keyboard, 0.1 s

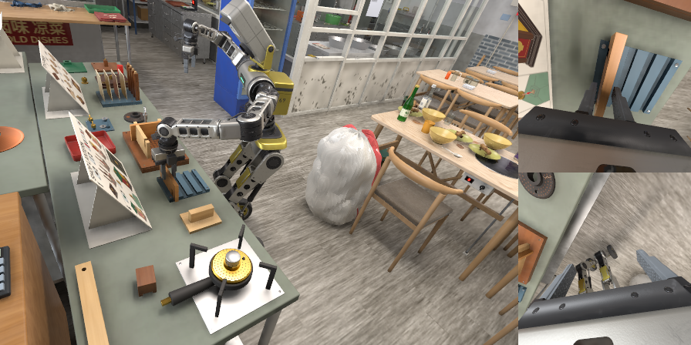R -297 528 1641, 0 100 0, 13 0 99, 110. L -238 728 928, 0 100 0, 83 0 55, 28. Base. Camera 1603, 9 58 81, 99 -16 0

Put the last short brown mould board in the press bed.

L> x28
